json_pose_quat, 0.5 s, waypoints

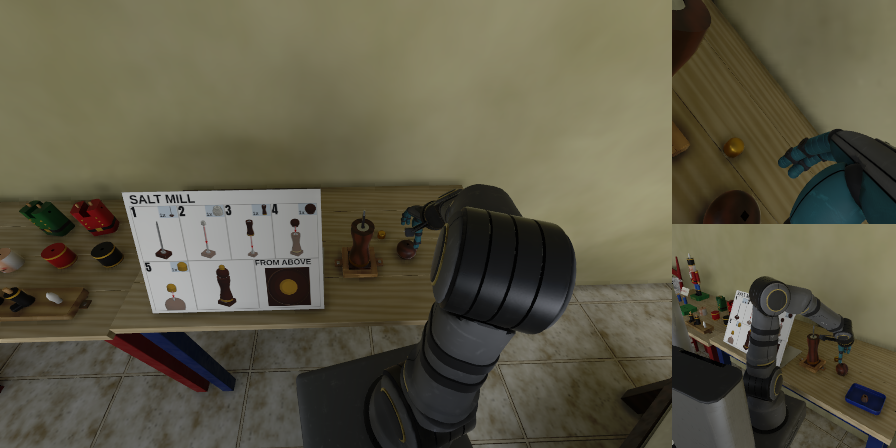R 426 -163 893, -1 0 -100, 100 -9 -1, 71, tips 13 -3 104, 20 81 105, 6 81 105. Base. Camera 16 140 1446, 65 -16 -74, -23 -97 0
{"arm": {"position": [0.426, -0.163, 0.893], "rotation": [0.003, -0.738, -0.675, 0.002], "gripper": 0.071, "thumb": [0.013, -0.003, 0.104], "index": [0.020, 0.081, 0.105], "middle": [0.006, 0.081, 0.105]}, "base": [0.000, 0.000, 0.000]}

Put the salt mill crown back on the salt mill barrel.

{"arm": {"position": [0.426, -0.163, 0.865], "rotation": [-0.001, -0.735, -0.678, 0.000], "index": [0.020, 0.080, 0.105], "middle": [0.006, 0.080, 0.105]}}
